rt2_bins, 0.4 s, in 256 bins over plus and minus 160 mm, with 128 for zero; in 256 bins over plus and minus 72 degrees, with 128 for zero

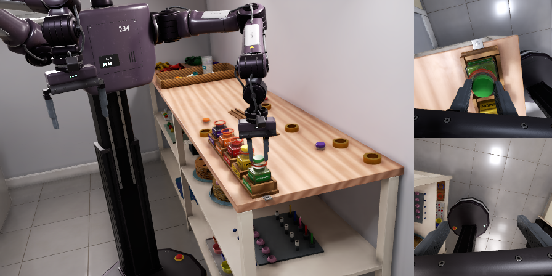R 464 -217 360, 0 0 -100, 0 -100 0, 110. L 509 273 117, 0 0 -100, -54 -84 0, 35. Base. Camera 1437 -388 639, -82 43 -36, 50 86 -10

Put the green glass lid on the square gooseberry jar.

0 128 128 128 128 128 128 0 128 128 124 128 128 128 114 128 128 128
